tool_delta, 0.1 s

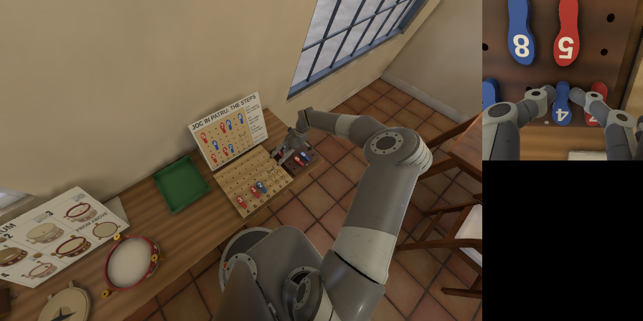R 293 844 509, -1 100 -1, -81 -2 -59, 17, tips 0 -21 176, 30 121 160, 0 19 178, -30 120 161. Base. Head 56 62. Camera 1686, 0 89 46, 100 0 0

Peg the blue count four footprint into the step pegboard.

R500502490499500500485t500506498i500492506m500491497r500492506 B500500500 E499500
